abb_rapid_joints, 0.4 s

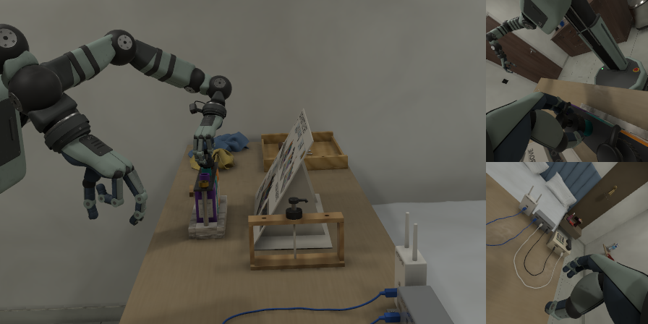R joints 162 62 35 115 68 -1 -34, 472 -362 307, -1 0 -100, 98 -19 -1, 55, tips 12 6 104, 20 73 105, 5 73 106, -8 34 56. L joints 126 46 -5 63 -28 -82 -116, 463 433 175, 4 -3 -100, 27 96 -2, 29, tips 13 -19 104, 20 -60 105, 5 -60 105, -9 -36 47. Torso joints 751. Base. Camera 760 -1199 603, -12 96 -26, 99 11 -5
T_ROB_R: MoveAbsJ [162.4,61.5,34.9,115.0,67.7,-1.3,-34.5], vmax, fine, tool0;
T_ROB_R: g_MoveTo 54.7;
T_ROB_R: Set_thumb [12.0,5.6,104.4];
T_ROB_R: Set_index [20.1,73.2,105.4];
T_ROB_R: Set_middle [4.8,72.7,105.6];
T_ROB_R: Set_ring [-8.1,33.8,55.5];
T_ROB_L: MoveAbsJ [125.6,45.6,-4.6,62.6,-28.0,-82.4,-116.0], vmax, fine, tool0;
T_ROB_L: g_MoveTo 28.7;
T_ROB_L: Set_thumb [13.2,-18.5,104.1];
T_ROB_L: Set_index [20.0,-59.6,104.9];
T_ROB_L: Set_middle [5.3,-60.1,105.4];
T_ROB_L: Set_ring [-9.1,-35.8,46.7];
Set_torso [750.8];
Set_base [0.0,0.0,0.0];

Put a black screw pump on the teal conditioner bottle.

T_ROB_R: g_MoveTo 54.9;
T_ROB_R: Set_thumb [12.2,6.2,105.1];
T_ROB_R: Set_index [20.1,72.9,105.4];
T_ROB_R: Set_middle [4.8,72.3,105.7];
T_ROB_R: Set_ring [-8.1,33.8,55.6];
T_ROB_L: MoveAbsJ [125.3,45.0,-5.4,62.8,-28.4,-81.8,-116.4], vmax, fine, tool0;
T_ROB_L: g_MoveTo 13.4;
T_ROB_L: Set_thumb [13.6,-33.6,100.1];
T_ROB_L: Set_index [19.4,-53.5,104.4];
T_ROB_L: Set_middle [5.1,-51.1,102.5];
T_ROB_L: Set_ring [-9.1,-35.8,46.6];
Set_base [-0.1,0.0,0.0];
